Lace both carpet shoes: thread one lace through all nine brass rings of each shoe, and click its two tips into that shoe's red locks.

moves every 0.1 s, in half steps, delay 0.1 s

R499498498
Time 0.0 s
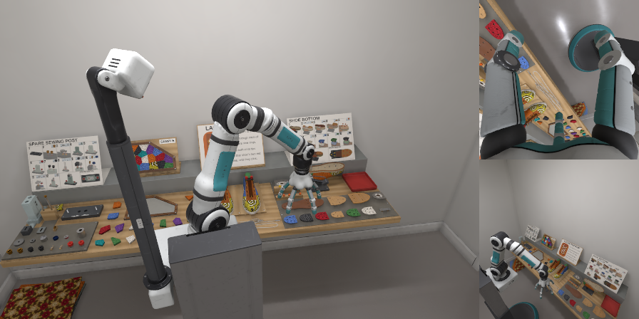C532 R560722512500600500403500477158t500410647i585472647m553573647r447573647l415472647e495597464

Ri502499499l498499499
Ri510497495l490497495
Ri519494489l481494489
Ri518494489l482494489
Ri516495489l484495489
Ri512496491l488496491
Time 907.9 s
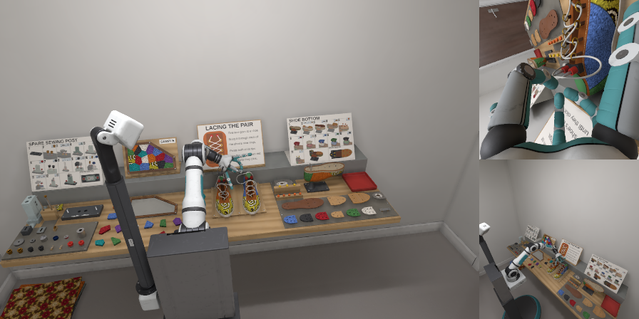C532 R496759628585553495486532594016t500484633i612463629m509513633r491513632l387463629e447678541

hold
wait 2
R496486498t500497500m502503500r498503500
R490472498t500493500m504506500r495506500
R486454496504500502500t500490500m506508500r494508500
R485444492505502503500t500489500m507509500r493509500
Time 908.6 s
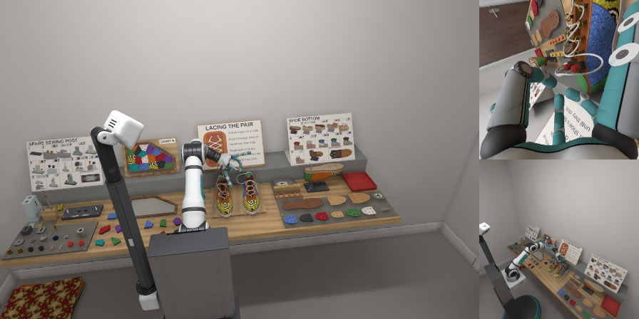C532 R494755628585553495486531594025t500479633i612463629m512517633r488517632l387463629e446677541

R488444476508506509500m505506500
R494450458510510518500
R506458435517514530500
R514464416523518541500
R516468401528522547500
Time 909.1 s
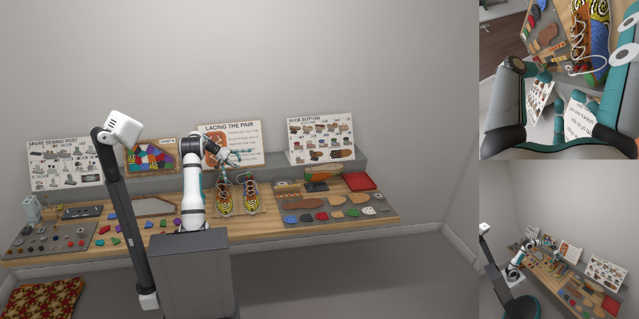C532 R493742615571570496491515598044t500470633i612463629m518524633r482524632l387463629e449658524

R517470395528522550500
R519474391526522554500
R519478388526522556500
R519482388523520556500
R517488392521518553500
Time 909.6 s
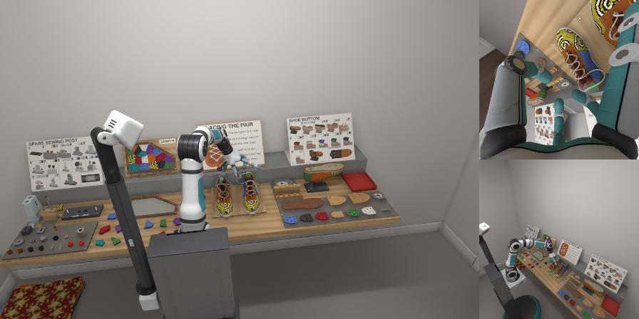C532 R496737586530595507510490599044t500470633i612463629m518524633r482525632l387463629e455641489

R514492408515514547500
R513494424512512539500
R509496445509508529500
R506498464505504519500
R505498481502502512500
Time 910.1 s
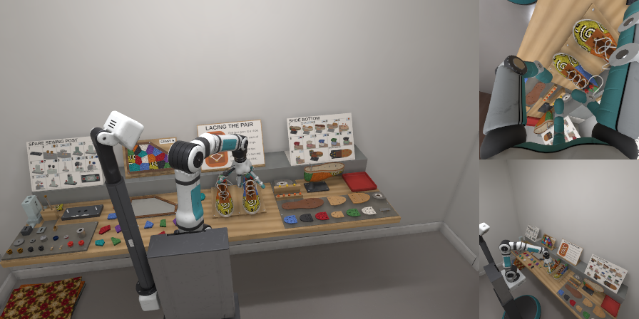C532 R497736569500598517523483596044t500470633i612463629m518524633r482525632l387463629e453639473

R502500493
hold
R500500500
hold
hold
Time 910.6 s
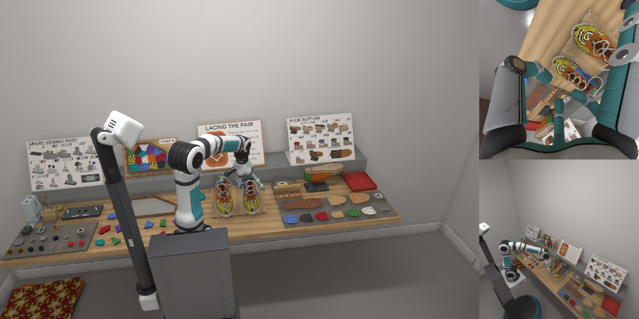C532 R498736568498598517524484596044t500470633i612463629m518524633r482525632l387463629e453639473

hold
hold
hold
hold
hold
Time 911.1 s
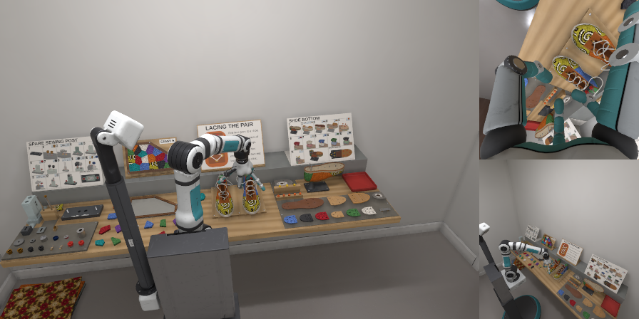C532 R498736568498599517524484596044t500470633i612463629m518524633r482525632l387463629e453639473

done
